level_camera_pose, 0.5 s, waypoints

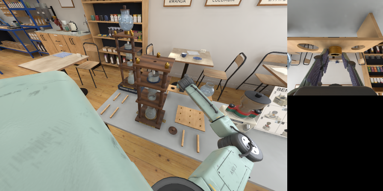R 321 488 649, 29 65 71, -92 0 38, 39. Base. Head 48 42. Camera 616, 0 67 75, 100 0 0
R580622412529565571408500538039 B500500500 E500500

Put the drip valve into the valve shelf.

R569579403523564573404500529033 E499500
